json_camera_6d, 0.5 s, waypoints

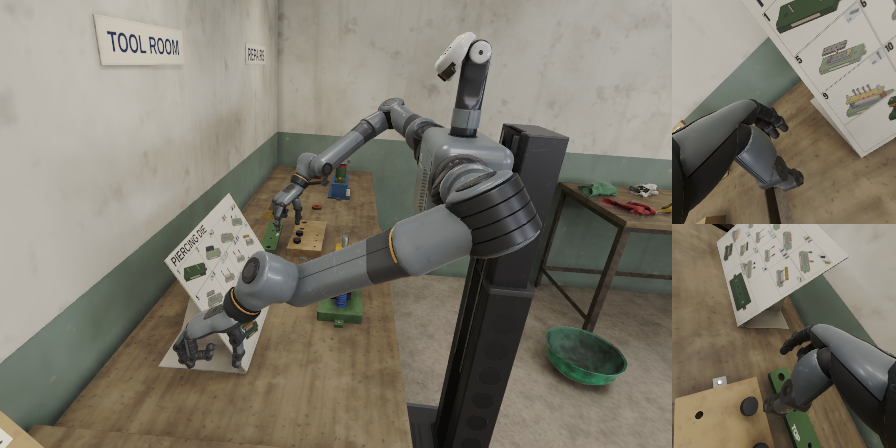R -169 -1 1342, -7 93 37, -74 20 -64, 48, tips 17 2 124, 27 90 125, 6 43 75, -13 40 67. L -226 249 726, -7 92 38, 100 8 -3, 65, tips 17 -6 123, 27 -87 125, 6 -87 125, -13 -40 66. Base. Camera 633, 6 -92 -38
{"right": {"position": [-0.169, -0.001, 1.342], "rotation": [0.665, 0.316, -0.676, -0.743, 0.196, -0.640], "gripper": 0.048, "thumb": [0.017, 0.002, 0.124], "index": [0.027, 0.090, 0.125], "middle": [0.006, 0.043, 0.075], "ring": [-0.013, 0.040, 0.067]}, "left": {"position": [-0.226, 0.249, 0.726], "rotation": [0.057, -0.373, 0.926, 0.996, 0.082, -0.028], "gripper": 0.065, "thumb": [0.017, -0.006, 0.123], "index": [0.027, -0.087, 0.125], "middle": [0.006, -0.087, 0.125], "ring": [-0.013, -0.040, 0.066]}, "base": [0.000, 0.000, 0.000]}

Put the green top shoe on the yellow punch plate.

{"right": {"position": [-0.226, 0.006, 1.436], "rotation": [0.145, 0.381, -0.913, -0.987, -0.007, -0.160], "gripper": 0.048, "thumb": [0.017, 0.002, 0.124], "index": [0.028, 0.090, 0.125], "middle": [0.006, 0.044, 0.074], "ring": [-0.013, 0.040, 0.066]}, "left": {"position": [-0.226, 0.249, 0.726], "rotation": [0.057, -0.373, 0.926, 0.996, 0.081, -0.028], "gripper": 0.065, "thumb": [0.017, -0.006, 0.123], "index": [0.027, -0.087, 0.125], "middle": [0.006, -0.088, 0.124], "ring": [-0.013, -0.040, 0.066]}, "base": [0.000, 0.000, 0.000]}
